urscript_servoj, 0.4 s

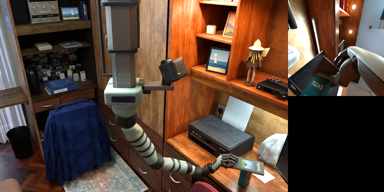R joints -22 21 50 43 53 5, 636 86 154, 96 -29 3, 2 16 99, 32, tips 15 23 124, 23 71 125, 5 70 125, -13 70 122, -33 70 110. Torso joints 255. Base. Camera 132 -1081 1146, -3 90 -43, 100 4 0
servoj([-0.3782, 0.3640, 0.8813, 0.7573, 0.9234, 0.0848])
rq_move(171)
set_thumb([0.015, 0.023, 0.124])
set_index([0.023, 0.071, 0.125])
set_middle([0.005, 0.070, 0.125])
set_ring([-0.013, 0.070, 0.122])
set_little([-0.033, 0.070, 0.110])
set_torso([0.255])
set_base([0.000, 0.000, 0.0000])

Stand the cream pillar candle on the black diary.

servoj([-0.4343, 0.2567, 1.0455, 0.7763, 0.8707, 0.0405])
rq_move(168)
set_thumb([0.015, 0.022, 0.124])
set_middle([0.005, 0.071, 0.125])
set_ring([-0.013, 0.071, 0.122])
set_little([-0.034, 0.072, 0.110])
set_base([0.000, 0.000, 0.0001])
